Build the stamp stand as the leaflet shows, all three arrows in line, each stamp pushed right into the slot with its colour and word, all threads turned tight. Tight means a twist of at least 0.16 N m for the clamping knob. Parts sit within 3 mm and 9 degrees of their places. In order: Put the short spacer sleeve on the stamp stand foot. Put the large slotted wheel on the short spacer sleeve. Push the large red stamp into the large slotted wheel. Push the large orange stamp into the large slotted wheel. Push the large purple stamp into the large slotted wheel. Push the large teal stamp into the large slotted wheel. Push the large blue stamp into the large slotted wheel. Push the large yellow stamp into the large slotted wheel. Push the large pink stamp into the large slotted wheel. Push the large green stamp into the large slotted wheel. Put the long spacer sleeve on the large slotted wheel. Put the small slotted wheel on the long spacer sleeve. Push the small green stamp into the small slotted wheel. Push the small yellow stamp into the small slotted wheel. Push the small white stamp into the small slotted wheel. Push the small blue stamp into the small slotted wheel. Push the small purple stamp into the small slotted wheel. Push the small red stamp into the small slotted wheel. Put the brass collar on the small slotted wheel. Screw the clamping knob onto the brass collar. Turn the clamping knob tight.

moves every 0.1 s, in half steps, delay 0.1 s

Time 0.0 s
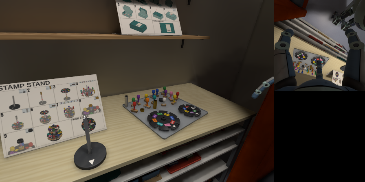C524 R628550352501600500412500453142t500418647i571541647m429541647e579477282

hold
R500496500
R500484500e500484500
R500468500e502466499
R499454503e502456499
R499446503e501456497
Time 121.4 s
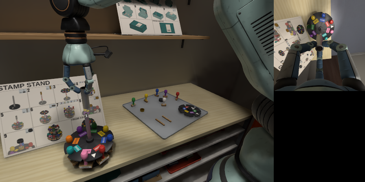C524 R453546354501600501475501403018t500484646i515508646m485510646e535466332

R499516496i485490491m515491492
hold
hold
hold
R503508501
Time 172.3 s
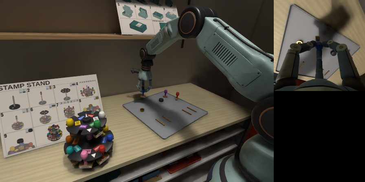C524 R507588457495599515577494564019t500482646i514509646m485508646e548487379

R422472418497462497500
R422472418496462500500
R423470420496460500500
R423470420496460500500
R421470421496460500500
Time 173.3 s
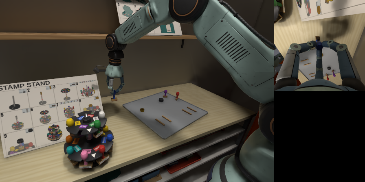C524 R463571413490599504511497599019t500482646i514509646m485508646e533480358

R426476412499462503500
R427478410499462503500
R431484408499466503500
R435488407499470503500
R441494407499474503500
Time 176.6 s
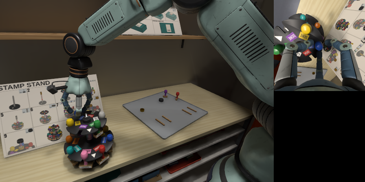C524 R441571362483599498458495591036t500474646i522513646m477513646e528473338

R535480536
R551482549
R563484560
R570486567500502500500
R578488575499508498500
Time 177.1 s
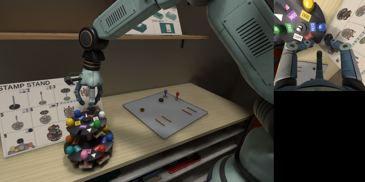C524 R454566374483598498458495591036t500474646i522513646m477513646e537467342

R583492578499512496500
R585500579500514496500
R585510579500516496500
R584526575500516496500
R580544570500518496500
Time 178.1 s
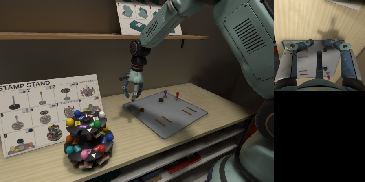C524 R498582416489599500489498599036t500474646i522513646m477513646e550470362

R572530588500524496500
R573524590502524495500
R573520592502522495500
R573516590501522497500
R573514592503522497500
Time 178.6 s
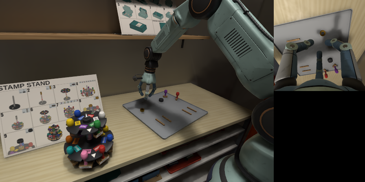C524 R518589440492600503511498599036t500474646i522513646m477513646e556479376

R573514592503522497500
R573514592503522497500
R571512593503520497500
R571510593501518497500
R571510591501516497500
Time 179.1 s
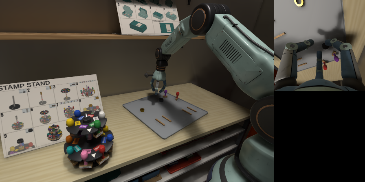C524 R538592466496600505531497595036t500474646i522513646m477513646e563492390

R571512591503516497500
R563512581504514499500
R551512566502510499500
R538512550502506499500
R523512532
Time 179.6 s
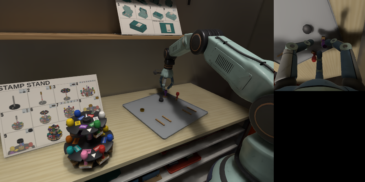C524 R555595488498600506542496590036t500474646i522513646m477513646e571513401

R512506515
hold
hold
hold
hold
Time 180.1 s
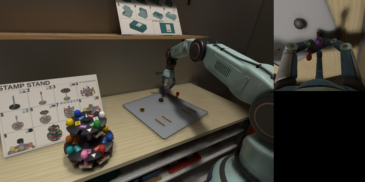C524 R558596490498600507543495590036t500474646i522513646m477513646e572516402

R498516501501502497500
R498530501t500503499i496497498m504497498
R498536501t500502500i498499500m502499500
R499530503t500503499i496498499m504498499
R501518502t500507498i491495497m509495497
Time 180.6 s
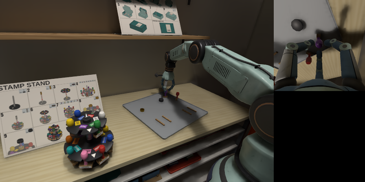C524 R557603491499600507543494590031t500476646i520512645m480512646e571519403

Rt500501500i499499500m501499500
Rt500504499i495497498m505497498
Rt500498501i502501501m498501501
Rt500503499i496498499m504498499
Rt500507497i491495496m509495496
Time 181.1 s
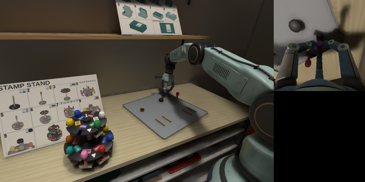C524 R557604491499600507543494590023t500479645i516509645m483510645e571520403

Rt500509497i489493495m511493495
Rt500509497m511494495
Ri490494495
hold
hold
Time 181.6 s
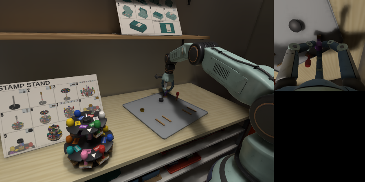C524 R557604491499600507543494590019t500481645i514508644m485509644e571520403

R494490489
R484478476
R472466455
R461460438499500498500
R459460432499498498500
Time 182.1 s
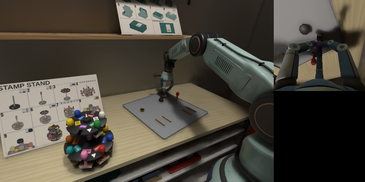C524 R552597482500600508543493590019t500481645i514508644m485509644e568504397

R463464435499494498500
R458462428497484499500
R452458418497474499500
R446454409497466497500
R444454403497460497500
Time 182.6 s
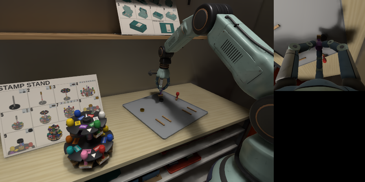C524 R539586460500600507525493596019t500481645i514508644m485509644e562483383

R446456403497456497500
R448456402497450497500
R448458402497448497500
R449460399497446497500
R448460398497442497500
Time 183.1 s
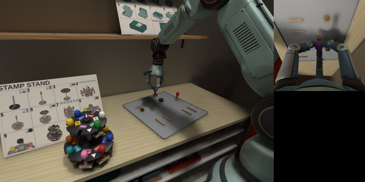C524 R525575433500600506479494598019t500481645i514508644m485509644e559467364

R450462397497440497500
R453464398495438498500
R453464398495436498500
R452466396497434497500
R453468394497434497500
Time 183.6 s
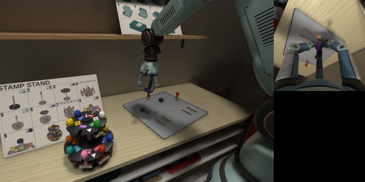C524 R512565404501600504427498569019t500481645i514508644m486509644e560457346

R453470392495434498500
R451472392495432498500
R452476394495434498500
R450478395496434500500
R446480396496436500500
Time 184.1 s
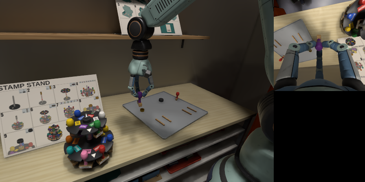C524 R499558374501600502401501512019t500481645i514508644m486509644e562453333

R441482396494438500500
R436486398494438500500m510493495
R429492403496440501500
R425498409496444501500
R417504411494446502500
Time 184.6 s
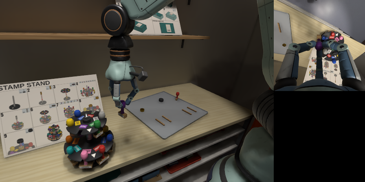C524 R479555344501600499412501452019t500481645i514508644m485508645e556454327

R409512419494450502500
R405520429496452501500
R404534444496456501500
R409546464497464503500
R432550489499474503500
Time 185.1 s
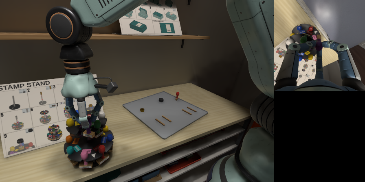C524 R457562329502600497436499423019t500481645i514508644m485508645e535464324

R457550512499480503500
R480540520499486503500
R493528520499492503500
R498514511
hold
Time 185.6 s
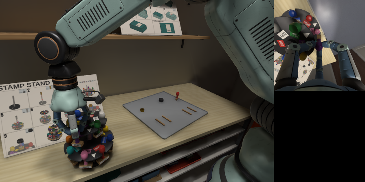C524 R451571333501600497446498416019t500481645i514508644m485508645e528470326

hold
hold
R501500504502496499500
R501500508506492498500
R500500517504492499500
R503502525502496499500
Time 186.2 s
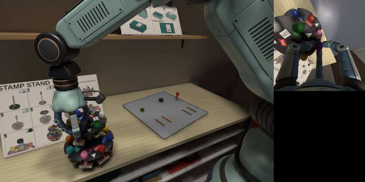C524 R451571335502600499450500414019t500481645i514508644m485508645e527470326

R504504526
R503504520t500507497i493496497m508495496
R502502510t500502499i498498499m503498499
Rt500499500i501500500m499500500
Rt500497500i503501500m497501500
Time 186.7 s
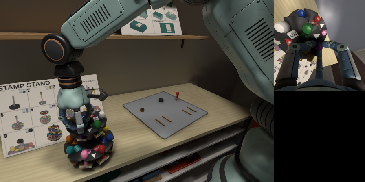C524 R451572339502600499450501413021t500480646i515509645m485509645e527471328

Rt500497500i503502500m497502500
hold
Rt500498500i503502500m497502500
Rt500498501i503502501m497502501
Rt500498501i503502501m497502501
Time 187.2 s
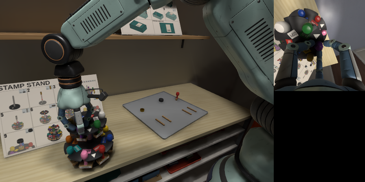C524 R452572339502600499450501413030t500476646i519511645m481511645e527471328

Ri503502501m497502501
Rt500499500i502501501
R500500500500498500500
hold
hold
R501486504
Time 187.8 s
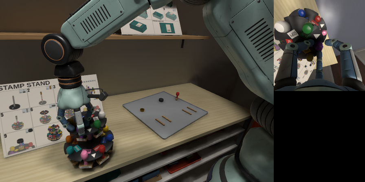C524 R452572339502600500451501413035t500474646i522513646m478513646e527471328

R507470508
R524460523
R540456543
R558464562
R569474575500502500500
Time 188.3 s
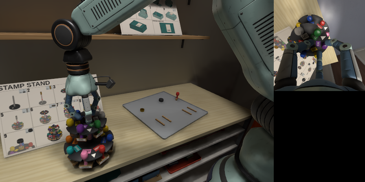C524 R460562348502600499451500413035t500474646i522513646m478513646e536464331

R573486581500506500500
R576494582502510499500
R577502584502512499500
R578508588502516499500
R576516589502518499500
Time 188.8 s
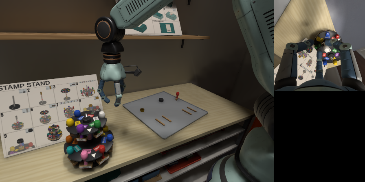C524 R481561371501600499442500418035t500474646i522513646m478513646e549458337

R575524591500520500500
R575530591500522500500
R574532589501522497500
R576530589502522499500
R576530589502524499500
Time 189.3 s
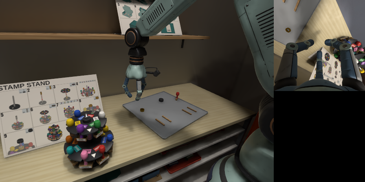C524 R502568396501600499427500432035t500474646i522513646m478513646e555459346

R579530590502526499500
R579528590502526499500
R578526588502526499500
R579528590502526499500
R576528589502526499500
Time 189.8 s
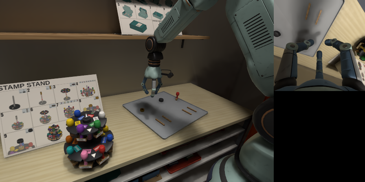C524 R524576421500600499412499452035t500474646i522513646m478513646e559464360

R576526589502526499500
R578526588502524499500
R578528588502524499500
R578528588502524499500
R578526588502522499500
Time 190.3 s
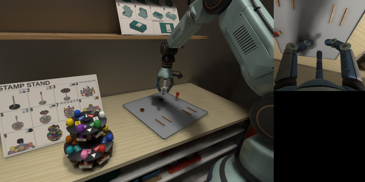C524 R546584446500600499403499474035t500474646i522513646m478513646e566474376

R578526588502520499500
R576528589502518499500
R578530588502518499500
R577530586502516499500
R568528579502512499500
